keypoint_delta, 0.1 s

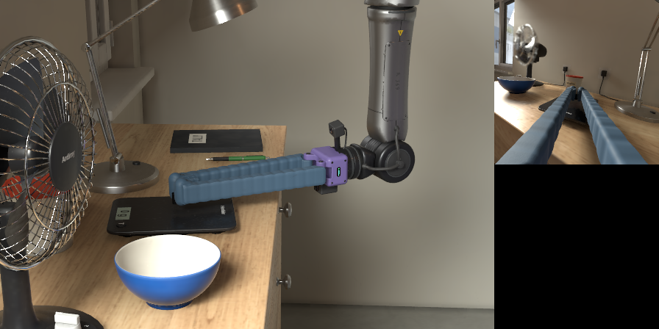R -113 481 1374, -92 2 -38, -38 -1 92, 5. Camera 539, 0 30 95, 100 1 0

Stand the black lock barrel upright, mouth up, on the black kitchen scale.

R500503499498501504501501496
